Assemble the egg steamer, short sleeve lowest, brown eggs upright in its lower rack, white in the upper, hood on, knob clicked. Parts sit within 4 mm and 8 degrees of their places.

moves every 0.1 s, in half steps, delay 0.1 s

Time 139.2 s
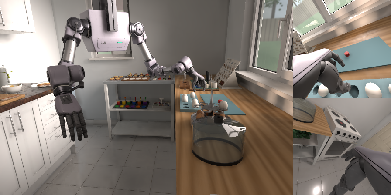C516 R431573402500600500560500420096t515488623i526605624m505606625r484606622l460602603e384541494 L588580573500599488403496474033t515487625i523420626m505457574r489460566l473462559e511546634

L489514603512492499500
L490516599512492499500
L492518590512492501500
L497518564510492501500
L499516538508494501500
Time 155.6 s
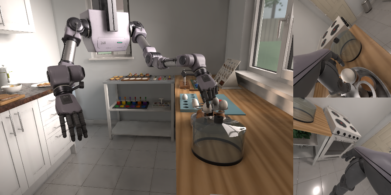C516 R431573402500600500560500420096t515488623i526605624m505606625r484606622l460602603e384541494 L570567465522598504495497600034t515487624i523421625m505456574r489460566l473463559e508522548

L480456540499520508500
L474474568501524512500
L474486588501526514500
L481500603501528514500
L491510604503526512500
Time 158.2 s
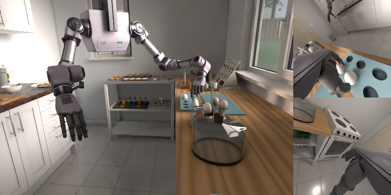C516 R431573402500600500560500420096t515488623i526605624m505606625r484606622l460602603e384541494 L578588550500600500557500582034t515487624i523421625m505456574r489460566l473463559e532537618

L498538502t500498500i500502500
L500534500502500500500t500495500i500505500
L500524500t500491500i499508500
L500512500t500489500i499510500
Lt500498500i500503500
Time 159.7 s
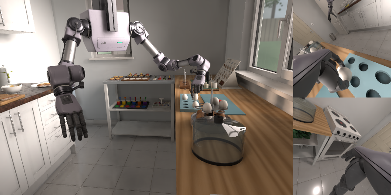C516 R431573403500600500560500420096t515488623i526605624m505606625r484606622l460602603e384541494 L576581545502600499555499584022t514479624i523428626m505456567r489460559l473463554e531538616

L462458408497494494500i499515496m500500497l500499498
L464464407498494496500m500499498r500499499
L468466403498496496500
L474466401498496496500m500499499r500498499l500499499
L477466398
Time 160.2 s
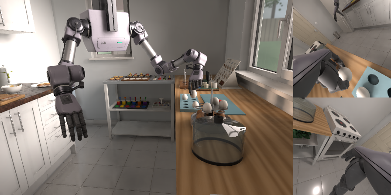C516 R431573402500600500560500420096t515488623i526605624m505606625r484606622l460602603e384541494 L567571520507600497550499586023t514480624i523429625m505455563r488458556l473461552e522542592

L483470398
L489472397502500500500
L495476395
L501482394502500498500
L504494406502502498500
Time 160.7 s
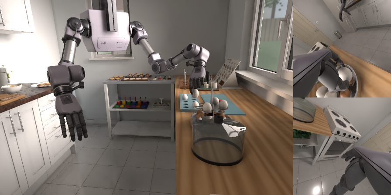C516 R431573402500600500560500420096t515488623i526605624m505606625r484606622l460602603e384541494 L564564493507600498550498587023t514480624i523429625m505455563r488457556l472461551e518531564

L507504420
L508516451
L506522474
L503518492t504486497l500499500
hold
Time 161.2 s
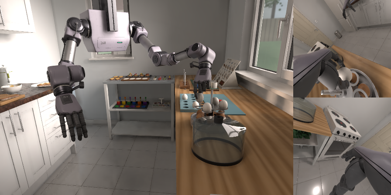C516 R431573402500600500560500420096t515488623i526605624m505606625r484606622l460602603e384541494 L565566478508600499551497586023t514480624i523429625m505455563r488457556l472460551e520521554

hold
hold
hold
L500516500
L500530500
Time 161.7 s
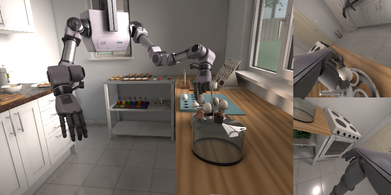C516 R431573402500600500560500420096t515488623i526605624m505606625r484606622l460602603e384541494 L565567478508600499550497586023t515480624i523429625m505455563r488457556l472460551e520521554

L500538502
L502534502
L502530502
L500522500t501489498i499511497
L500512500t501496499i500504499
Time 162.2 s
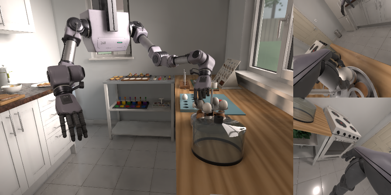C516 R431573402500600500560500420096t515488623i526605624m505606625r484606622l460602603e384541494 L565576478508600499550497586023t515480624i523429625m505455563r488457556l472460551e520521554

L500506500t500501500i500499500
hold
L500502500502498500500t500501500
Lt500501500i500499500
L500500500500500500500t500503500i500497500
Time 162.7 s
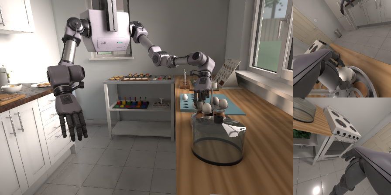C516 R431573402500600500560500420096t515488623i526605624m505606625r484606622l460602603e384541494 L565577478508600499550497587026t515482624i523427625m505455563r488457556l472460551e520521554

Lt500506500i501493500m500501503r500501503l500501502
Li501495500m500502507r500503506l501502505
Lt500502500m500502507r500503507l501503506
Lm500500506r500501506l500501505
Lm500499505r500500504l500500504
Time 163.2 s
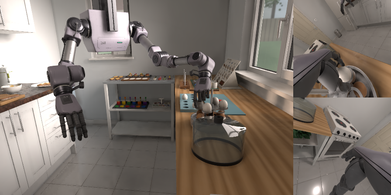C516 R431573402500600500560500420096t515488623i526605624m505606625r484606622l460602603e384541494 L565577478508600499550497587033t515487624i523421625m505457569r489460562l473462556e520521554

Lr500500503l500500502
hold
Lm500500501
L500498500
L500484500l500500501
L500470500
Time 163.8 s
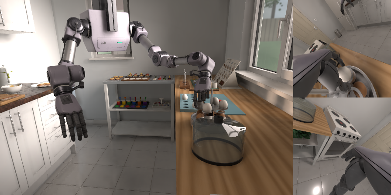C516 R431573402500600500560500420096t515488623i526605624m505606625r484606622l460602603e384541494 L565576478508600499550497587033t515487624i523421625m505456574r489460566l473462559e520521554

L498454504500494498500
L495450514500486498500
L487458537498476500500
L483470561498470500500
L481486583498466498500
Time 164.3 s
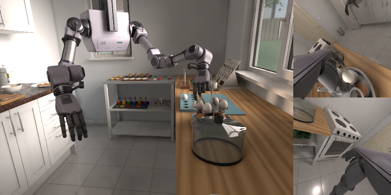C516 R431573402500600500560500420096t515488623i526605624m505606625r484606622l460602603e384541494 L564565483509600499539497592033t515487624i523421625m505456574r489460566l473462560e514532561

L484496597498462498500
L489508605498462500500
L495514610500462500500
L501516608500464498500
L503518605500464498500
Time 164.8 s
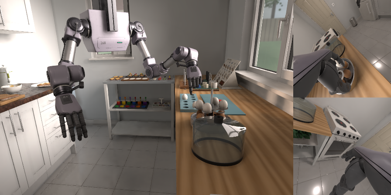C516 R431573402500600500560500420096t515488623i526605624m505606625r484606622l460602603e384541494 L561566512511599501503499600033t515487624i523421625m505456574r489460566l473462560e506549586

L509522607498464498500
L511524607498466498500
L511522605500466498500
L513522605500466498500
L513524605500466498500
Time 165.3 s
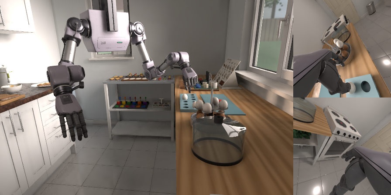C516 R431573402500600500560500420096t515488623i526605624m505606625r484606622l460602603e384541494 L563571540512599503472500596033t515487624i523421625m505456574r489460566l473462560e505552620

L513526605500466496500
L513526603500466496500
L513526603500466496500
L513526605500464496500
L509528603500464498500
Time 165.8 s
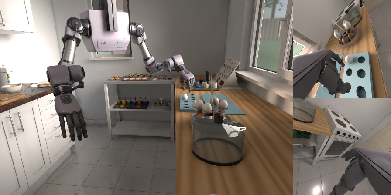C516 R431573402500600500560500420096t515488623i526605624m505606625r484606622l460602603e384541494 L567577565514599507446501584033t515487624i523421625m505456574r489460566l473462560e507538655

L504532593500464498500
L503532579500466496500
L502528550500474498500
L500520524500484498500
L499512508
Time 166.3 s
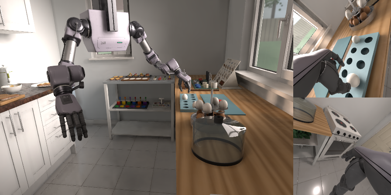C516 R431573402500600500560500420096t515488623i526605624m505606625r484606622l460602603e384541494 L568585585513599511425502566033t515487624i523421625m505456574r489460566l473462560e506527668

L500504502502496500500
hold
L500500500500500500500
hold
hold
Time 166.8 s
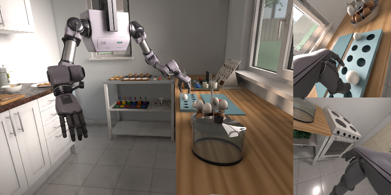C516 R431573402500600500560500420096t515488623i526605624m505606625r484606622l460602603e384541494 L568586585513598512424502564033t515487624i523421625m505456574r489460566l473462560e505528668

L500510500
L500520500
L498534500
L498540500t500498500i500502500
L500536500t500495500i500505500
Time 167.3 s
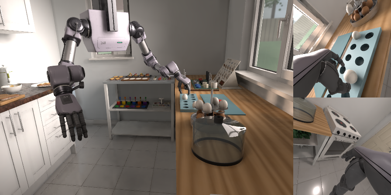C516 R431573402500600500560500420096t515488623i526605624m505606625r484606622l460602603e384541494 L568591585513598512424502565033t515487624i523421625m505456574r489460566l473462560e500534664

L500524500t500492500i499508500
L500512500t500490500i499510500
L500504500t500497500i500503500l500500499
Lt501493499i500506499m500500497r500500498l500500498
Lt501487498i499511497r500500497l500500497
L500498500m500500497
